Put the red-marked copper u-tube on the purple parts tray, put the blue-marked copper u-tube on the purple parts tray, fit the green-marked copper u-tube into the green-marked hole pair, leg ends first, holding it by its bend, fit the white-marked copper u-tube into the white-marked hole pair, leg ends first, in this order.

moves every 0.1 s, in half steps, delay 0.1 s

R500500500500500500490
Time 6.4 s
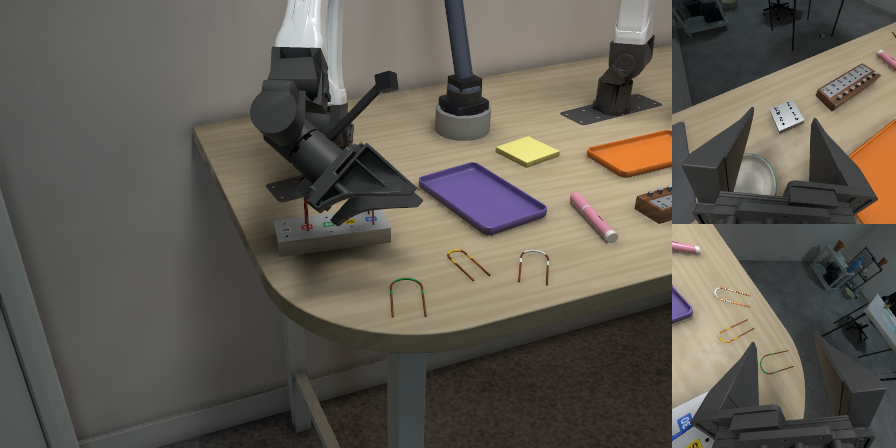C531 R521611454571546446482437424075 L663615520490544411408529525075

R502498501499498504500
R503496503495494511484
R504492507487486526500
R505488514481476541492
R505484520475466556500
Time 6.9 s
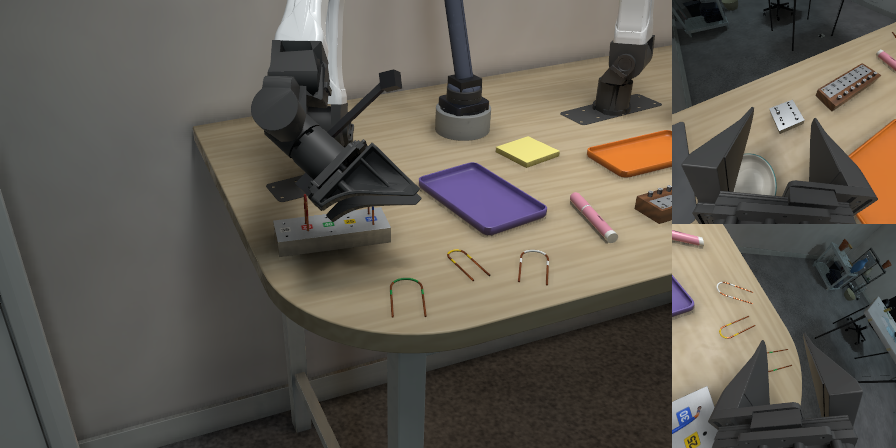C531 R521610455569550448492434426041 L663615520490544411408529525075

R501484527471456565500
R497486536471446571500
R489488543473440573500
R480490544475436572500
R474492545477432571500
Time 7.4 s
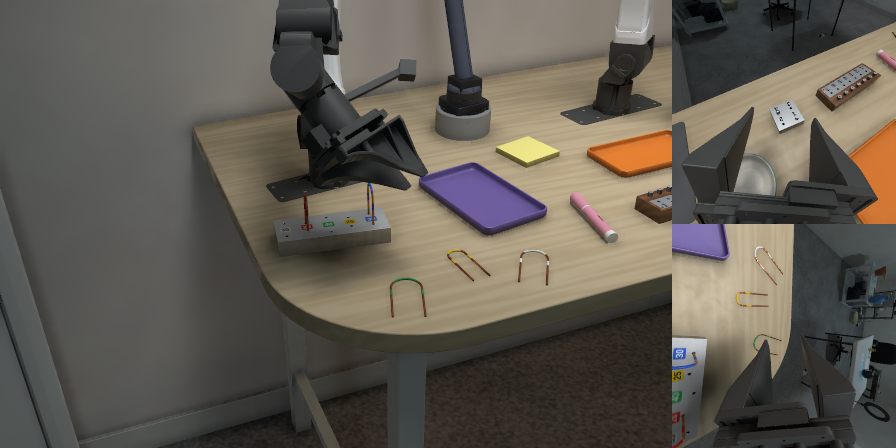C531 R521608461556572459549431446041 L663615520490544411408529525075

R466494545480428567500
R457494545483426564500
R450494543486424560500
R446492540489422559500
R443492535494418556500
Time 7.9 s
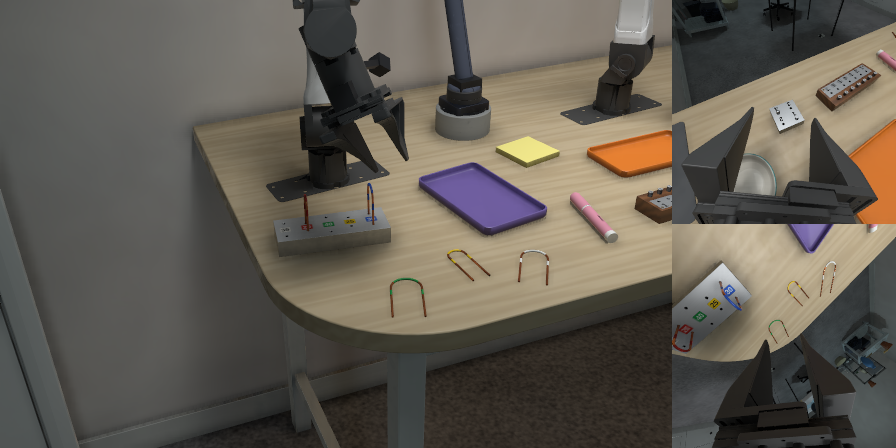C531 R513607471535590473592462493041 L663615520490544411408529525075

R440496532496416555500
R439498528498414553500
R442498524501414552500
R445496519506414549500
R445498514508414548500
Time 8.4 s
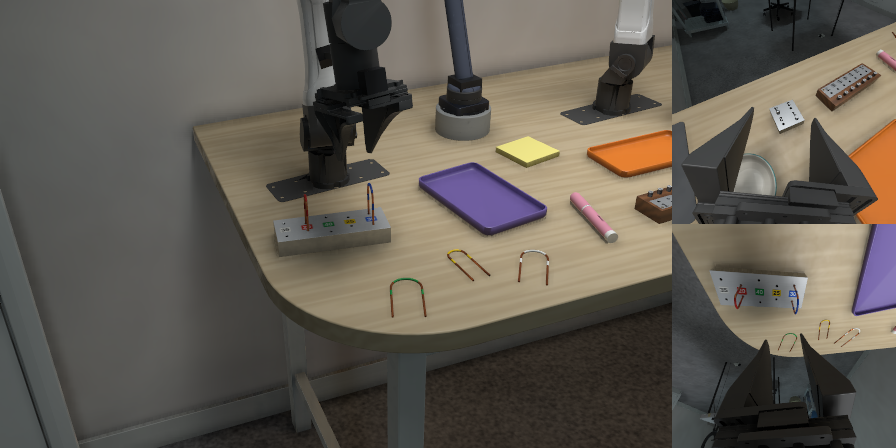C531 R502606477512598485589496546041 L663615520490544411408529525075

R446500511513412545500
R449502505515412545500
R454504502519412544500
R457504499519412544500
R462506494522418541500
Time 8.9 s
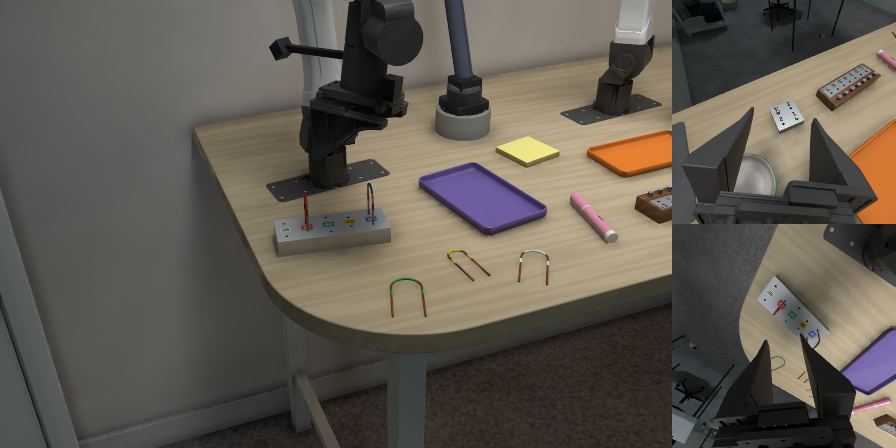C531 R490606480482598494535512593041 L663615520490544411408529525075

R469510492521424539500
R475512491517438531500
R481516493513454522500
R487516493509470515500
R495512495
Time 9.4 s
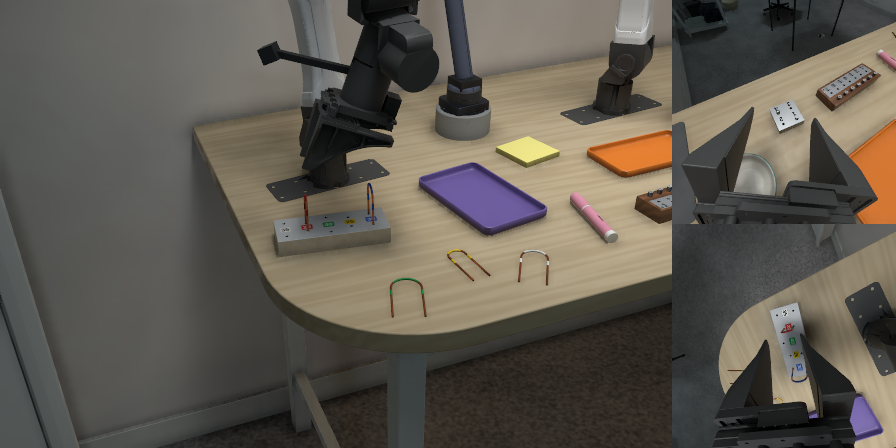C531 R484609478463593494487502599041 L663615520490544411408529525075

R499508498
hold
hold
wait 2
R500510500
R500522500501498502497
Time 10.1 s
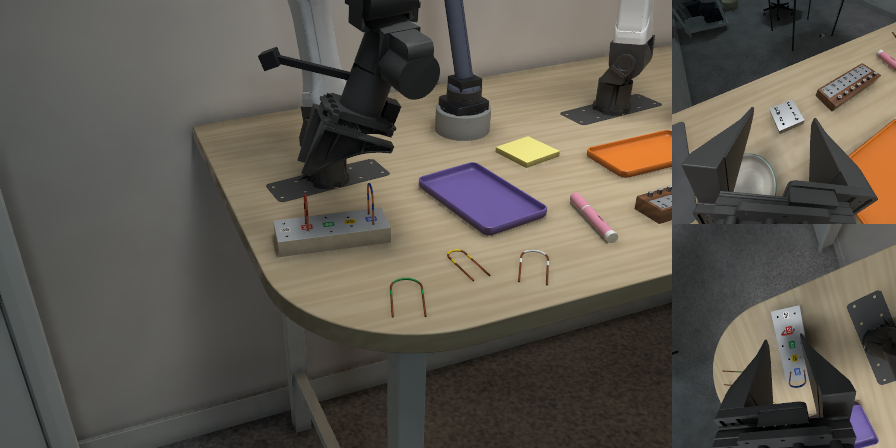C531 R484610478462592493483500598041 L663615520490544411408529525075

R497540503505496503500
R497554503505496503500
R495562503505496503500
R496558501503498503497
R498548499
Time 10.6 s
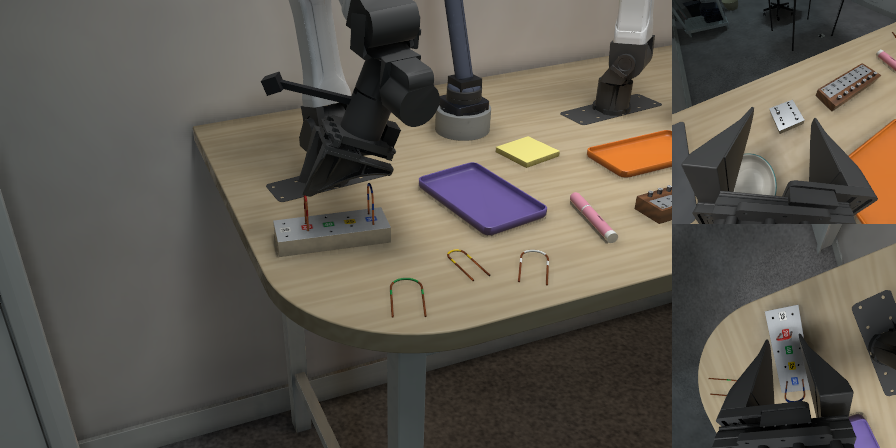C531 R483619478460592495481497598035 L663615520490544411408529525075

R498536499
hold
hold
hold
R498502499502500501496
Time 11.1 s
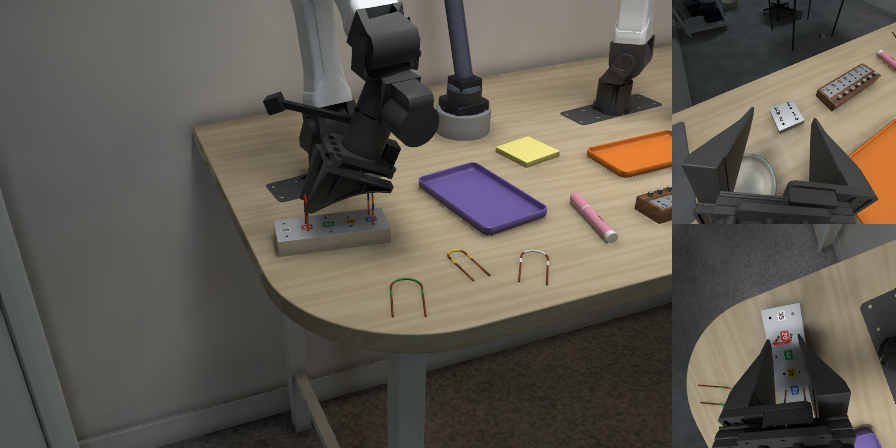C531 R483625478460592495481497598035 L663615520490544411408529525075

hold
hold
hold
R500502500500498500488
hold
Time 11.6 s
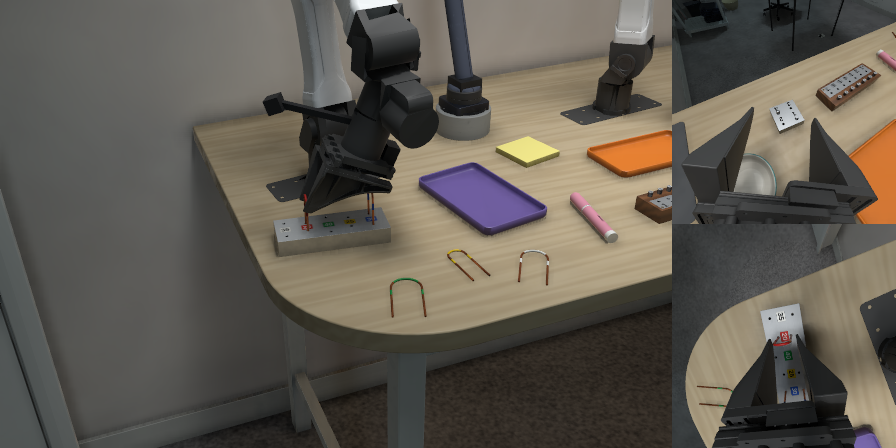C531 R483625478460592496481496598022 L663615520490544411408529525075

hold
hold
R500502500500500500496
hold
hold
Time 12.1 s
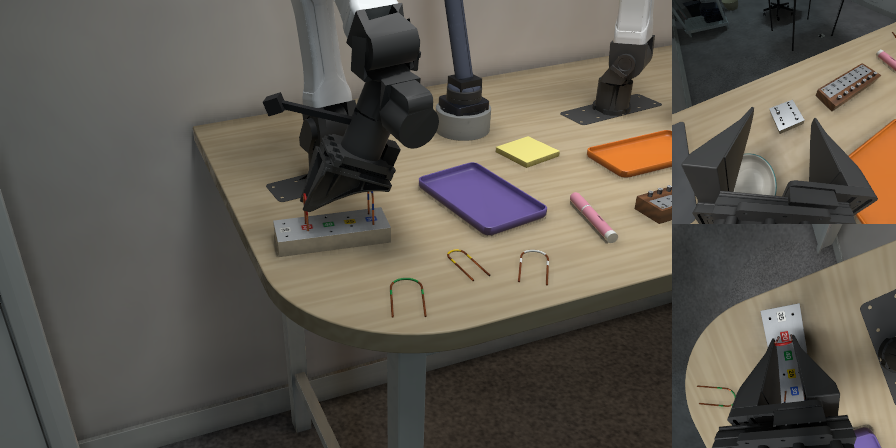C531 R483625478460592495480496598022 L663615520490544411408529525075

R498496499
R500488500
R502474499
R502456499498500499500
R508438502497500495500
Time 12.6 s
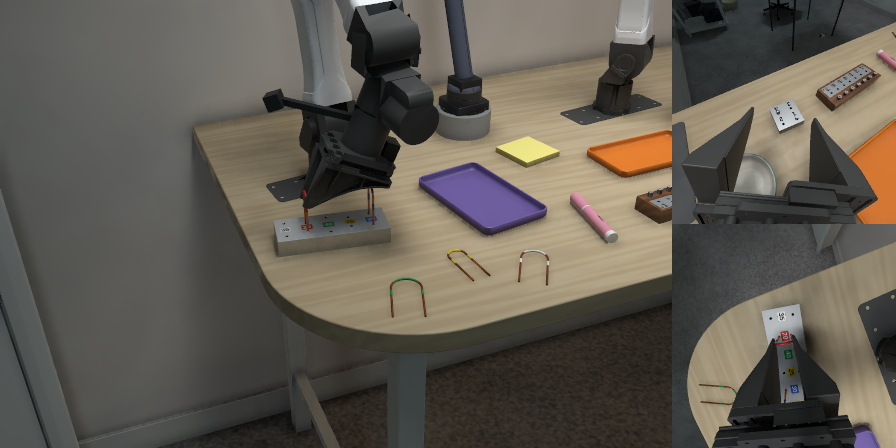C531 R483623478460592496480496598022 L663615520490544411408529525075

R519422505495500486500
R543408509491502473500
R568402516486504457500
R597410523487506441500
R619424533492508430500
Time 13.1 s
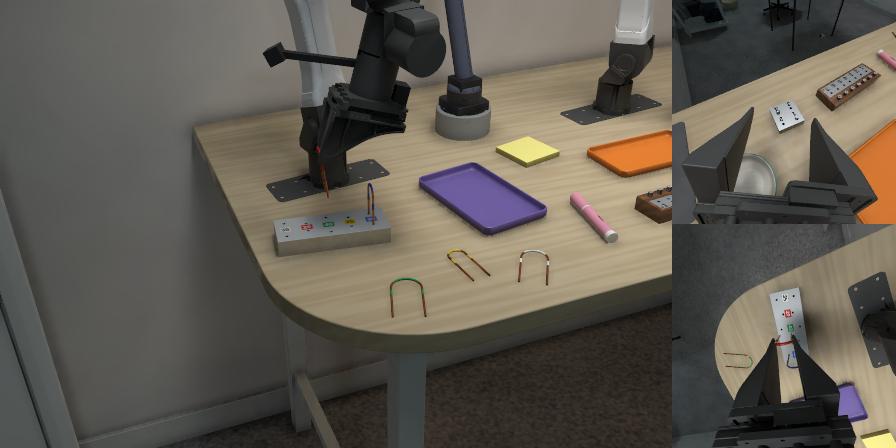C531 R491606479476597490482506598022 L663615520490544411408529525075

R640450543504510429500
R655474549516510430500
R656508551523510434500
R653536546524512438500
R646562542518512439500
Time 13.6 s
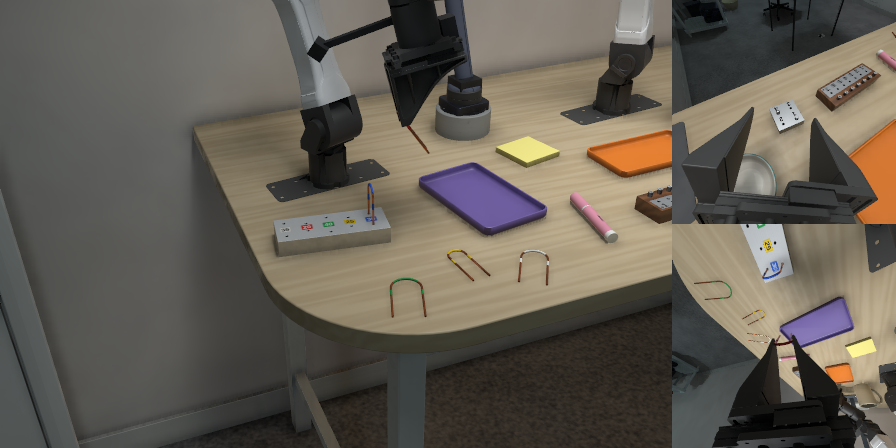C531 R522600488527596495493507600022 L663615520490544411408529525075

R636582542513510441500
R610592539509510449500
R585594530504508460500
R557584521503506474500
R535568515502502484500
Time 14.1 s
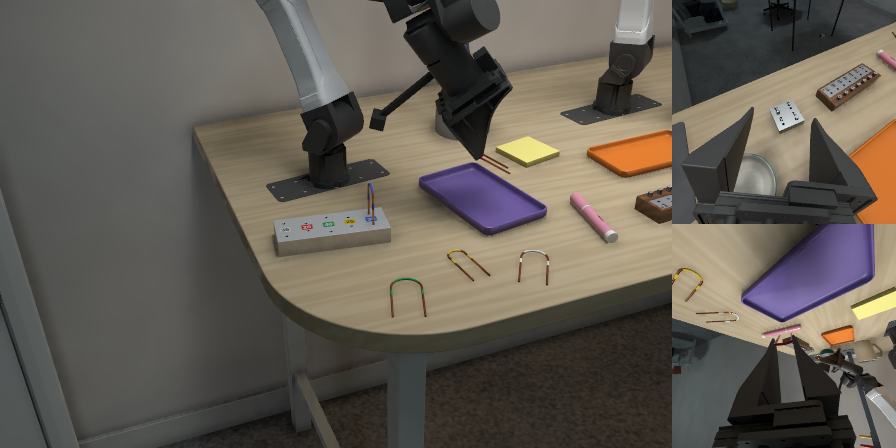C531 R547618494560580498502500600022 L663615520490544411408529525075

R520544509
R509526504501500496500
R502514501
R499508502
hold
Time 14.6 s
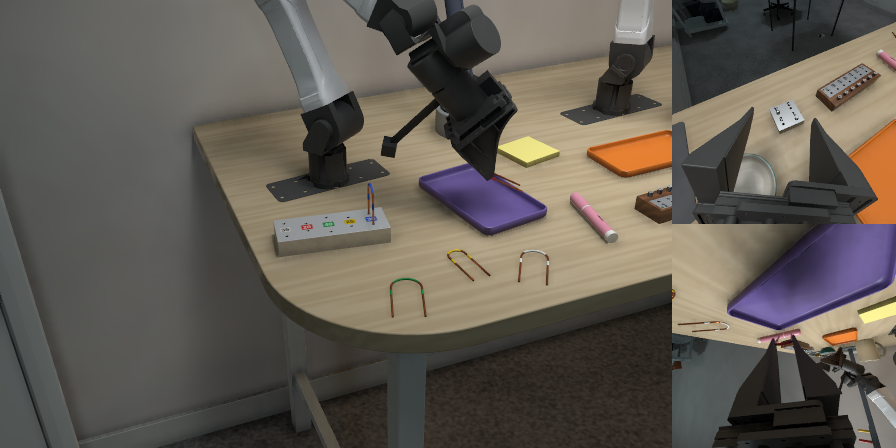C531 R550625495564577498503500600022 L663615520490544411408529525075

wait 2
R501510502502500501508
R503516503
R504528501
R506536502502498499500
R503540503
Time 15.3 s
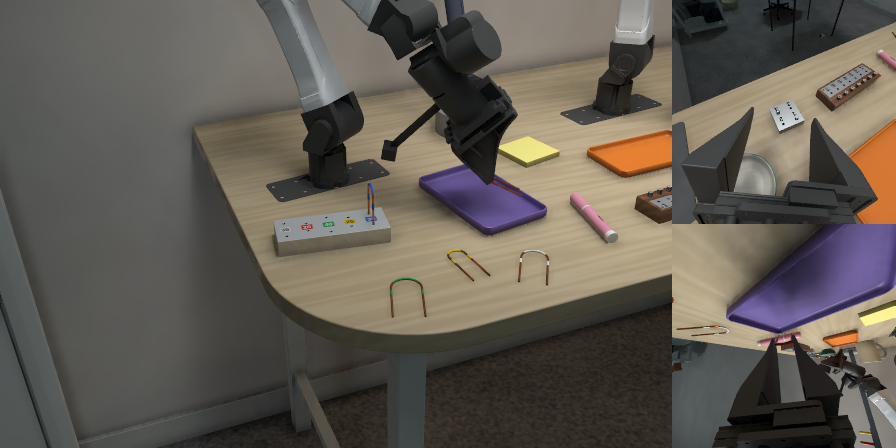C531 R551627495564577498503500600022 L663615520490544411408529525075

R499540504
R496534501502498499500
R494528500
R492526500
R491526502
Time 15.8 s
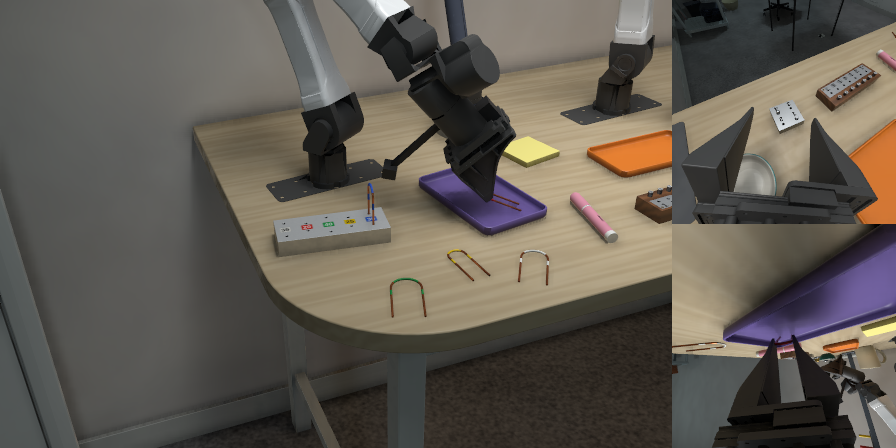C531 R551634495565576500502498600022 L663615520490544411408529525075

R493526502
R493520502
hold
R495510503501500502513
hold
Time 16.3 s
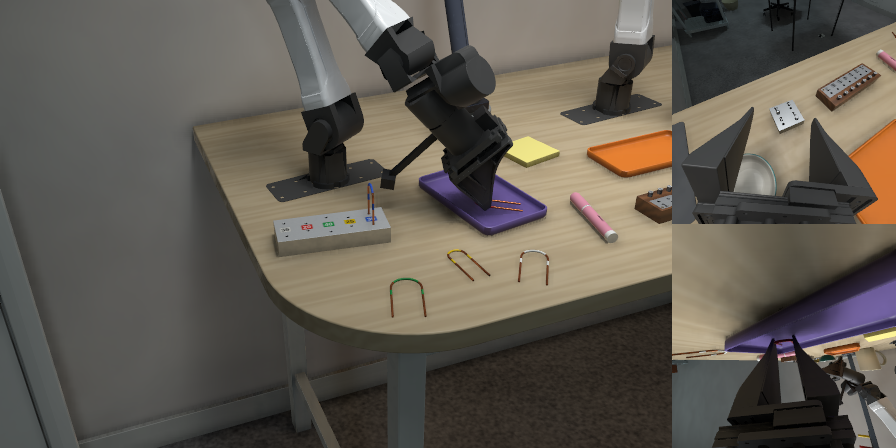C531 R550637495566575500502499600022 L663615520490544411408529525075

hold
hold
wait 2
R496496501
R496486501499502502505
R496468499504506501500
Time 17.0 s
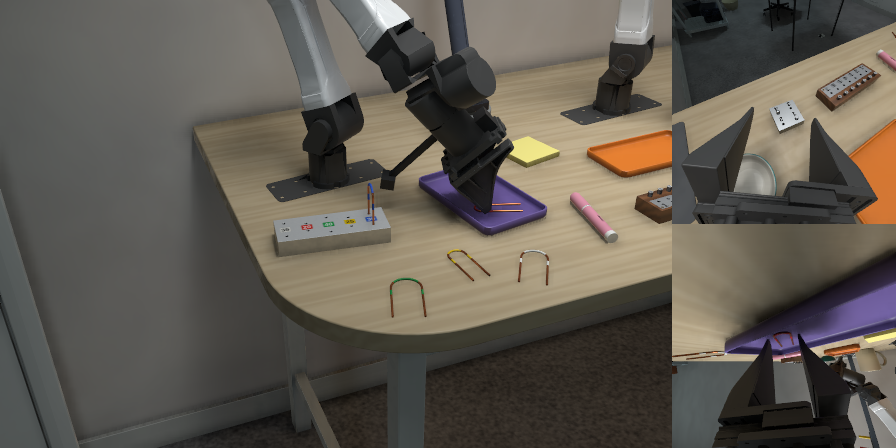C531 R550638495565576500502498600035 L663615520490544411408529525075

R498448493511516499507
R493434488523530500500
R481432487535544501504
R466440487548558504500
R455448490556568506500
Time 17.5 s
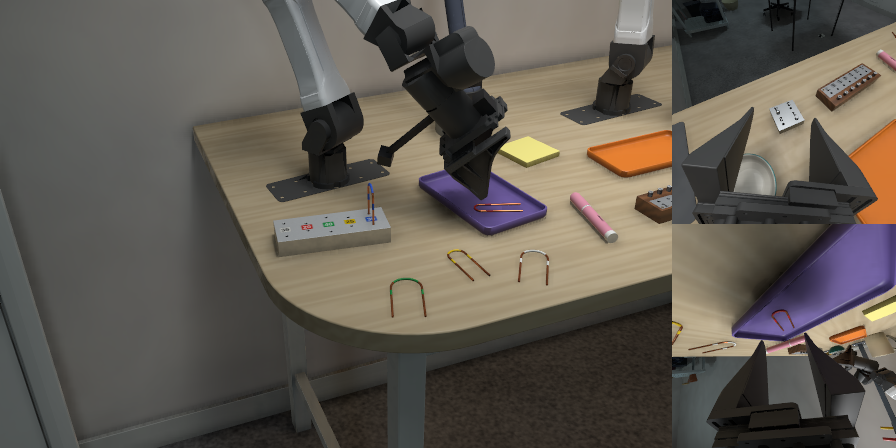C531 R548628494564577500516487598051 L663615520490544411408529525075

R453454490563576506500
R454456488563578506500
R454458486563578506500
R454462486564578506500
R452466485565578505500
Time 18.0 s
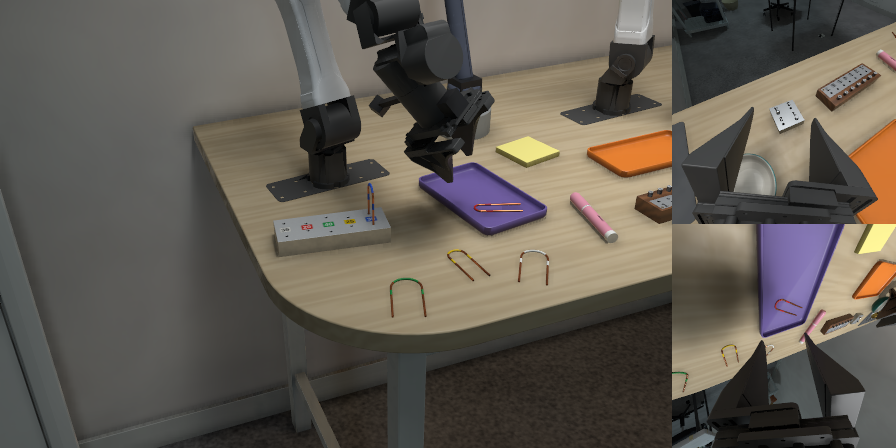C531 R538619492561579500562453562051 L663615520490544411408529525075

R452472485565578505500
R452474485564578506500
R453478483564576506500
R453482482563576506500
R451486481563578506500
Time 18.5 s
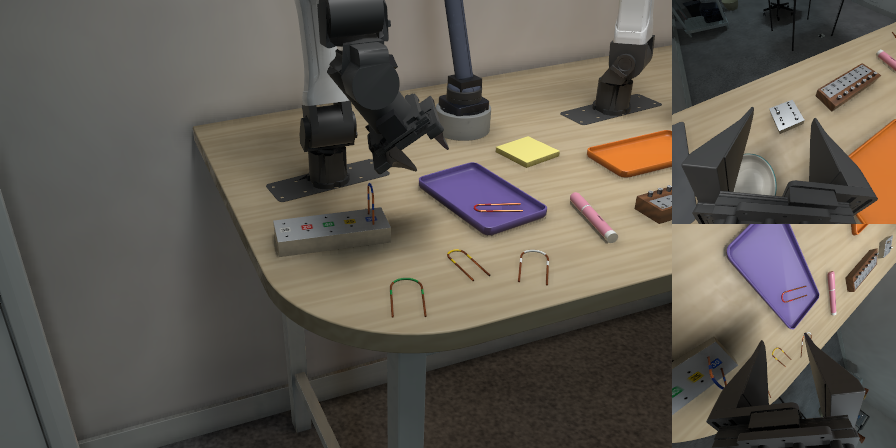C531 R529614489558581503581442500051 L663615520490544411408529525075

R449488481564578506500
R447490480564578506500
R447494480564578506500
R449500482563576506500
R455508484561570505500
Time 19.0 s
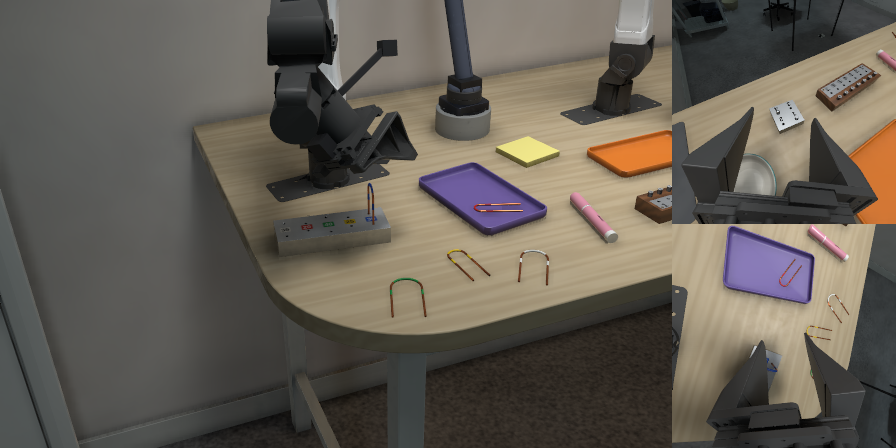C531 R517611485559581509559465428051 L663615520490544411408529525075

R463516484552562505500
R472520489542548505500
R481522495530536504500
R488520499518520501500
R492516500510510501500
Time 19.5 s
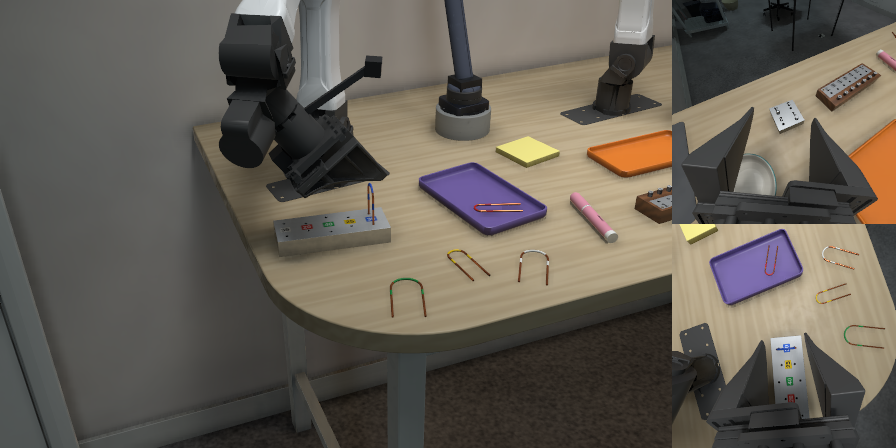C531 R510614482561579512523497403051 L663615520490544411408529525075

hold
hold
hold
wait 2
R496512499502502501497
R495522497504502501500
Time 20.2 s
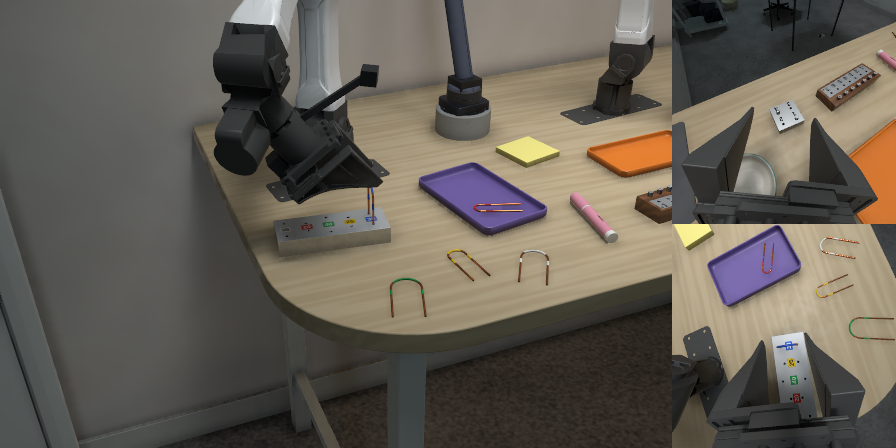C531 R509616482561578512519500402051 L663615520490544411408529525075

R493536496504502501497
R493544496504502501497
R496542499
R498534501
hold
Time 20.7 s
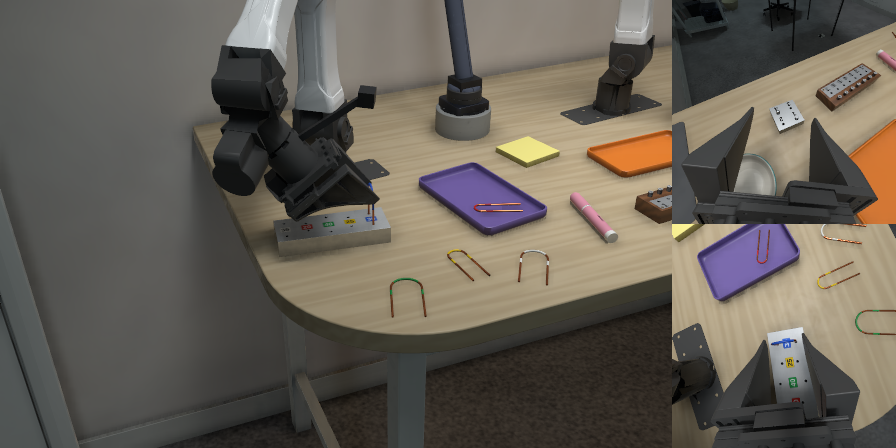C531 R508623482561578513518502402045 L663615520490544411408529525075

hold
hold
R499504502500500500496
hold
hold
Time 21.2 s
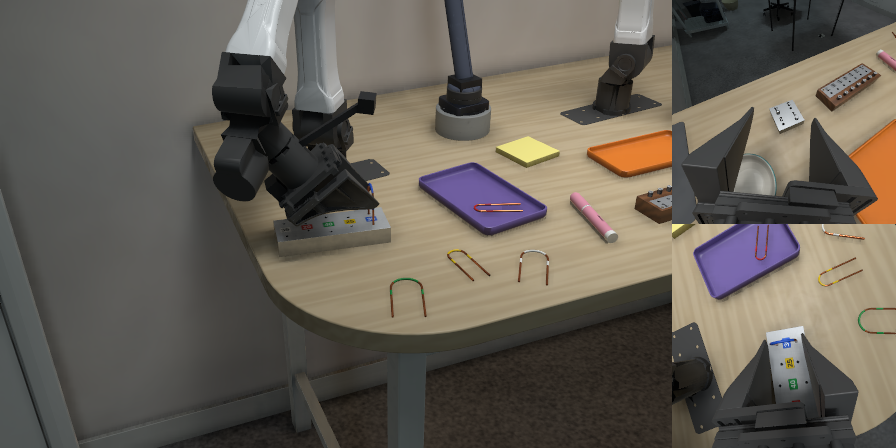C531 R508624482561578513518502402041 L663615520490544411408529525075

hold
R498502501500500500488
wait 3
R500498500500500500496
R499490502
R498476501
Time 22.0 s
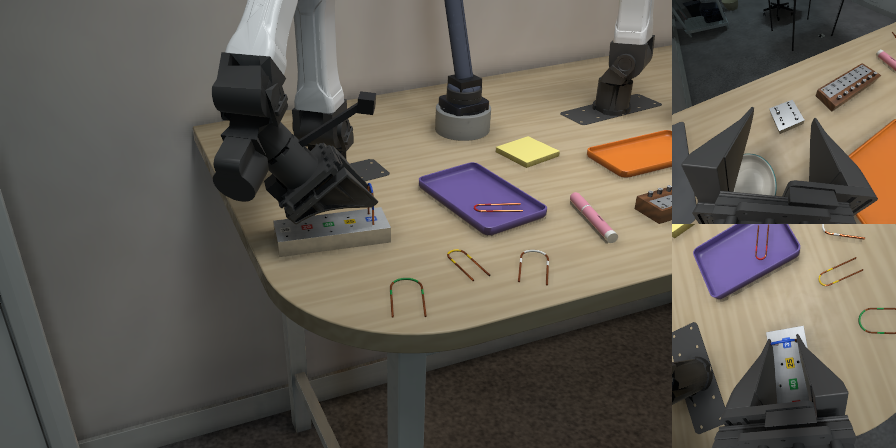C531 R508624482561578513518502402032 L663615520490544411408529525075

R499460502498500501500
R505448503493494504500
R512444509488486507500
R523452523476472514500
R535464538463458521500
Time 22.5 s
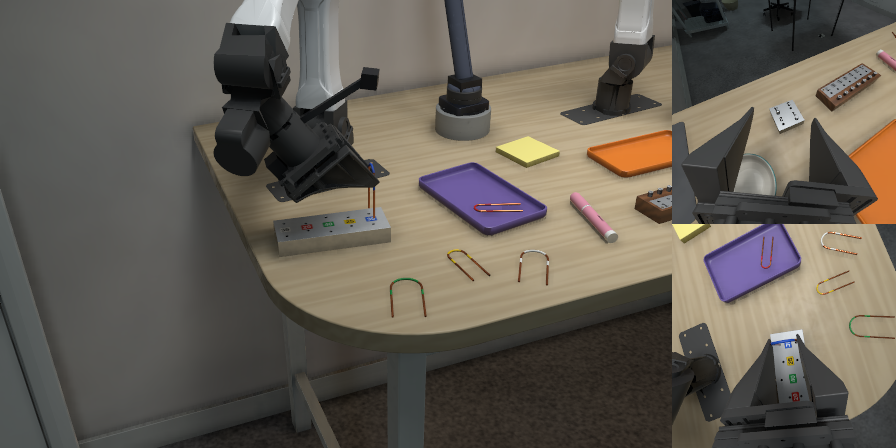C531 R509616483559580512523498403032 L663615520490544411408529525075

R547482549451444529500
R553496557444434533500
R554510562441428536500
R555516560439428536500
R555520558439430536500
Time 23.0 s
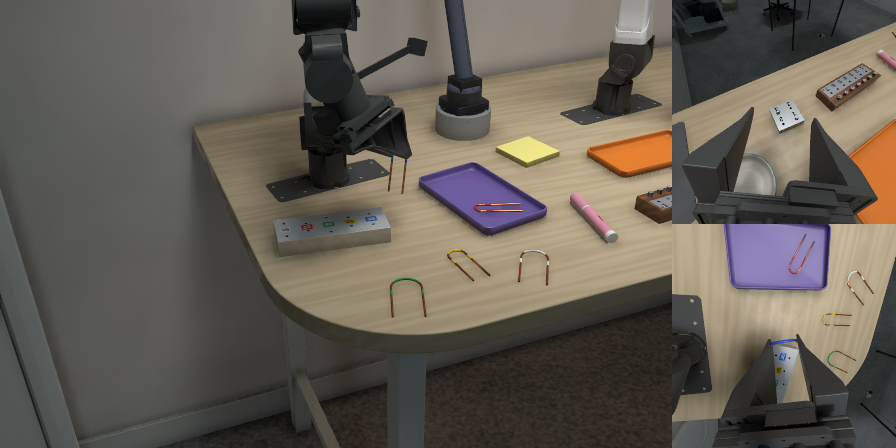C531 R519614493535594500565475428032 L663615520490544411408529525075

R558522556439430536500
R560522555439430536500
R561524553437430535500
R561526553435430535500
R559530553437432535500
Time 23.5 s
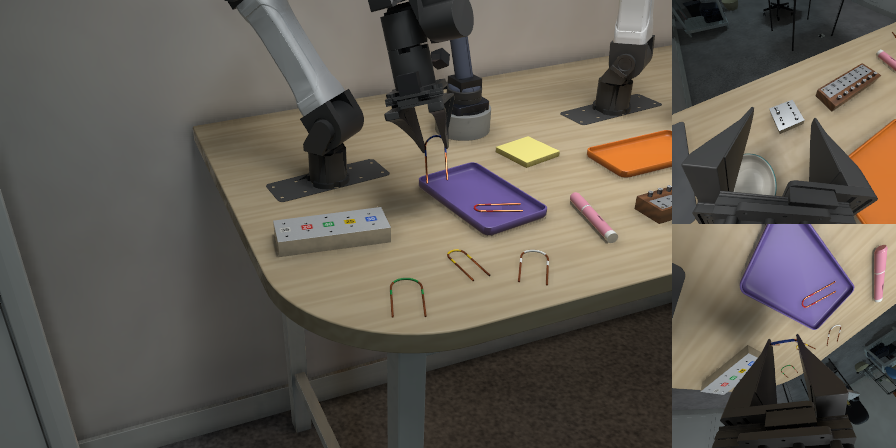C531 R532618504517594470596477485032 L663615520490544411408529525075

R554538547446438531500
R546542539454448527500
R532542527468464519500
R518542519480478511500
R506534510490488508500
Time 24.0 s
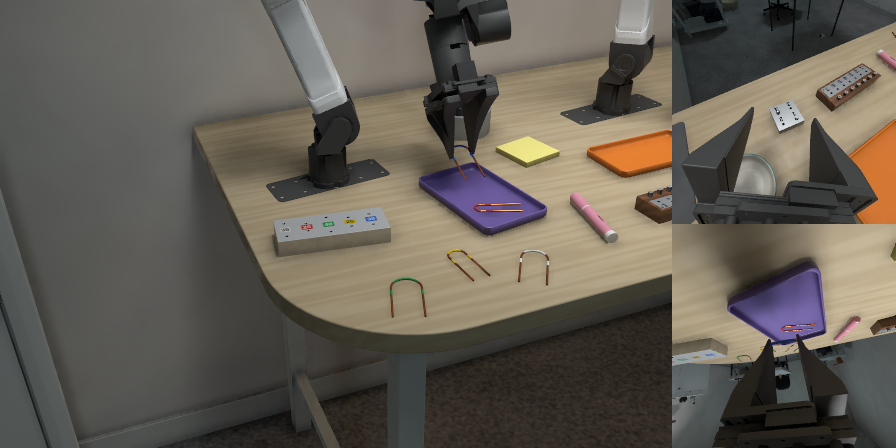C531 R542626512516582446596500528032 L663615520490544411408529525075

R499524504
R500512500
hold
hold
R498504499
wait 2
